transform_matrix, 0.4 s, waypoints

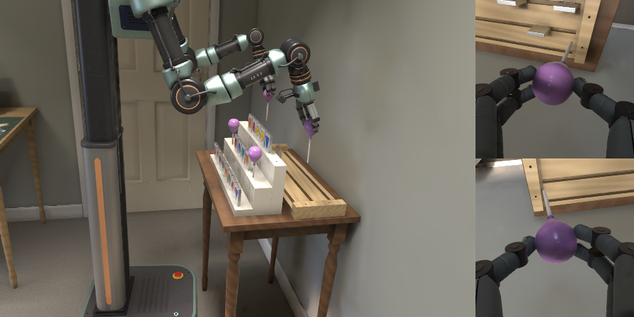R 565 -226 312, 37 16 -92, -12 99 12, 38, tips 0 -28 145, 12 28 146, -12 26 146. L 527 288 301, 28 -20 -94, -12 96 -24, 36, tips 0 27 145, 12 -27 147, -12 -26 146. Base. Camera 195 -1319 630, 12 92 -37, 99 -11 6
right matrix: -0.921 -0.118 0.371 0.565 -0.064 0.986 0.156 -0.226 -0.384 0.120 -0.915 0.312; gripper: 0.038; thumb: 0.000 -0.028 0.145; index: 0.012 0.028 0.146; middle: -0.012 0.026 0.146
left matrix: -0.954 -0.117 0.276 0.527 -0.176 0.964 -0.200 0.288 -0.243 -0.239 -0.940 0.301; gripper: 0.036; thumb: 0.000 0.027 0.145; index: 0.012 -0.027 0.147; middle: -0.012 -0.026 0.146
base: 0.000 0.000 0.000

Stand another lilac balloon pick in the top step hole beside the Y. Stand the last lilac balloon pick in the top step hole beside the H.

right matrix: -0.928 -0.111 0.356 0.483 -0.059 0.987 0.152 -0.209 -0.368 0.120 -0.922 0.323; gripper: 0.023; thumb: 0.000 -0.009 0.139; index: 0.012 0.013 0.142; middle: -0.012 0.012 0.142
left matrix: -0.956 -0.116 0.270 0.451 -0.175 0.963 -0.205 0.243 -0.237 -0.243 -0.941 0.325; gripper: 0.021; thumb: 0.000 0.008 0.139; index: 0.012 -0.010 0.142; middle: -0.012 -0.010 0.142
